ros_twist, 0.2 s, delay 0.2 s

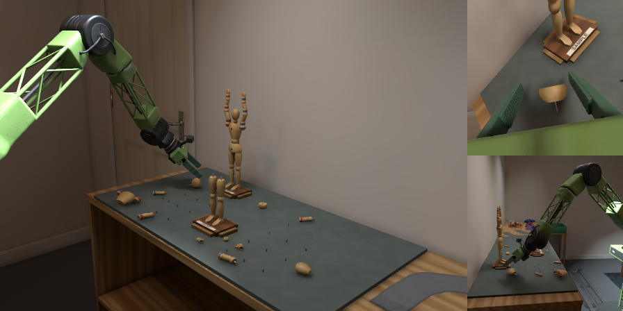R 1023 172 926, 63 -31 -71, -56 -81 -14, 85. Base. Camera -27 -1203 1487, 64 71 -28, 74 -67 1

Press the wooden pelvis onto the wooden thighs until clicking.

twist: {linear: {x: 0.000, y: 0.001, z: -0.107}, angular: {x: -0.04, y: -0.01, z: -0.04}}
gripper: {position: 0.074}
cmd_vel: {linear: {x: 0.000, y: 0.000}, angular: {z: 0.00}}
